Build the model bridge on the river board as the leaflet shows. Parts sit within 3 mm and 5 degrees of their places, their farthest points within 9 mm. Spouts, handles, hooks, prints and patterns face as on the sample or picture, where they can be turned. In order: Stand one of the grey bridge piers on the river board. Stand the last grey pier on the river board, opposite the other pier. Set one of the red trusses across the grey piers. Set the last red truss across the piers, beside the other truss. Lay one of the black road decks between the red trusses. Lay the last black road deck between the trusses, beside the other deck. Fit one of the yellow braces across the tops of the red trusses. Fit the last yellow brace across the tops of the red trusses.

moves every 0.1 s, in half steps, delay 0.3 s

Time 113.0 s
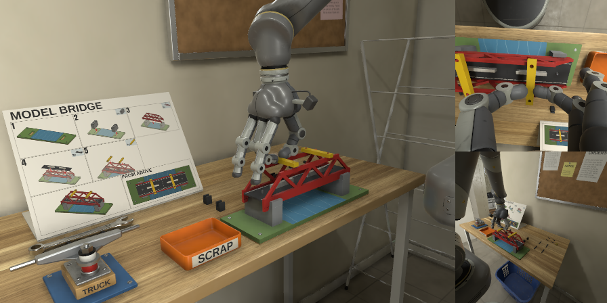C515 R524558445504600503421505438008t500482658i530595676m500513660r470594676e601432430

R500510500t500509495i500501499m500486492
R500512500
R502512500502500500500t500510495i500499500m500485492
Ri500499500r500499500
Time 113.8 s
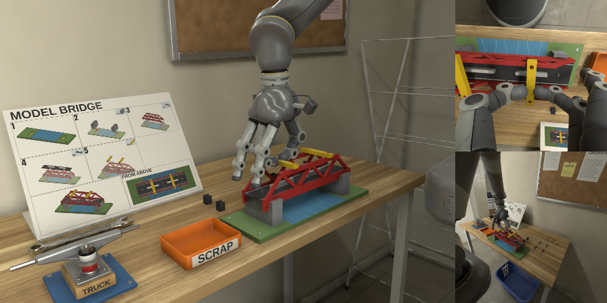C515 R525560445504600504421505439007t500483656i530595676m500513659r470595676e600432430

hold
R500504500t500504498m500492497
R500502500t500500499m500499500
Rt500498500m500501500
R500502500t500497500m500502500
Rt500496500m500503500
R500498500t500491502i500509496m500509500r500509496
R500488500t500483501i500519490m500520500r500519490
R500474500t500484502i500518490m500518502r500520489
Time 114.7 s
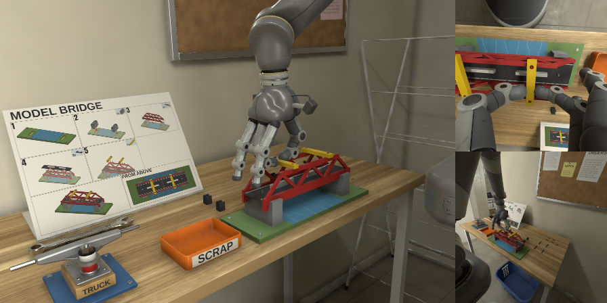C515 R525560445504600504421505439012t500480657i530594676m500515659r470594676e600432430

R500456500i500516490r500517489
R500442500t500495502i500513490m500505502r500512490
R502436500t500498501i500511492r500509492
R500438500i500508494
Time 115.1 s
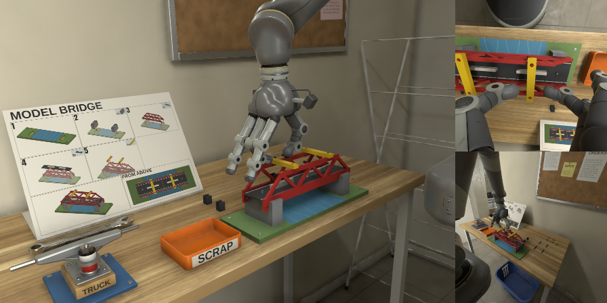C515 R525556445504600504421505439044t500466658i530611667m500533660r470613667e601431428

R500452500r500504497
R500468500r500502498
R500484500
hold
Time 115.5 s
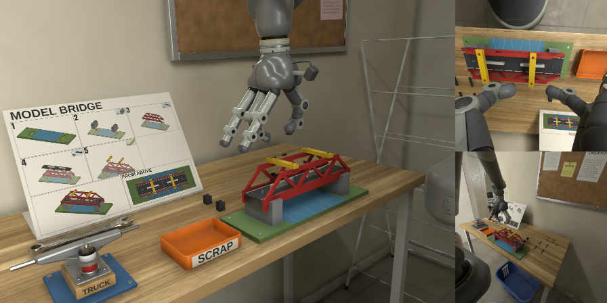C515 R525542445503600504421505438050t500462659i530624658m500535661r470623658e606428420

hold
hold
hold
hold
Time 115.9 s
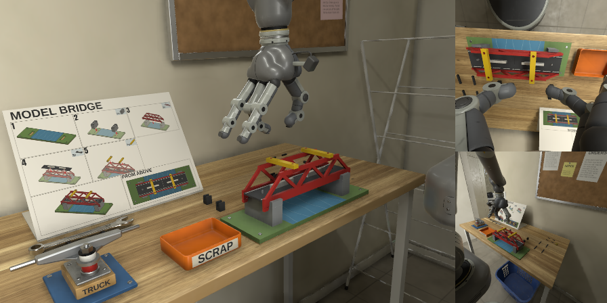C515 R525539445504600504421505439050t500462659i530624657m500535661r470624657e607427418

hold
hold
hold
hold
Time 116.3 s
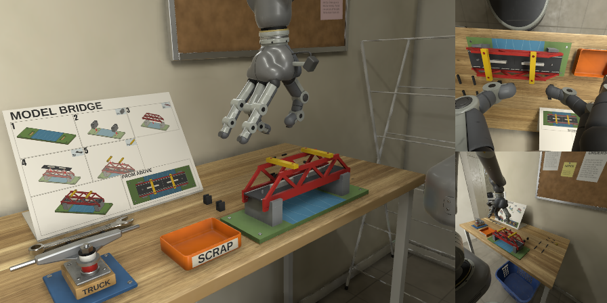C515 R525539445504600504421505439050t500462659i530624657m500535661r470624657e607427418

hold
hold
hold
hold
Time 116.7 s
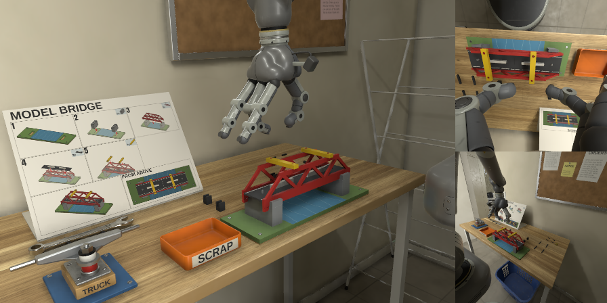C515 R525539445504600504421505439050t500462659i530624657m500535661r470624657e607427418

done
